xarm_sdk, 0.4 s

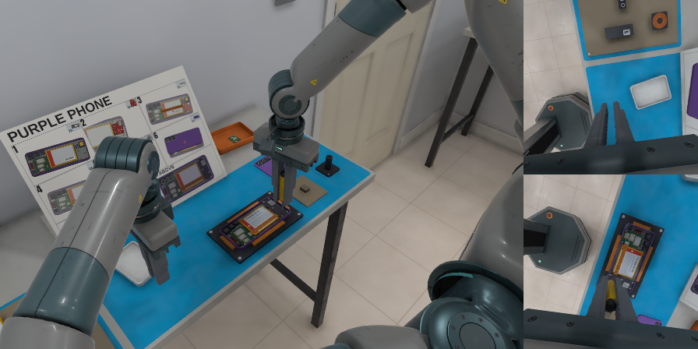R 497 59 929, 0 0 -100, 99 17 0, 14. L 514 372 939, 0 0 -100, 100 -2 0, 13. Base. Camera 83 537 1545, 53 -53 -66, -70 -71 0
right.set_servo_cartesian([496.7, 58.6, 928.9, -179.9, -0.1, 99.9])
right.set_gripper_position(93)
left.set_servo_cartesian([513.7, 372.0, 939.1, 180.0, 0.0, 88.7])
left.set_gripper_position(84)
base.move(0.0, 0.0, 0.0)

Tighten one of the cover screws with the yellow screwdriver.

right.set_servo_cartesian([496.4, 57.9, 932.0, -179.8, 0.0, 103.7])
right.set_gripper_position(1)
left.set_servo_cartesian([513.4, 371.9, 939.6, 179.9, 0.0, 88.7])
base.move(0.0, -0.1, 0.0)
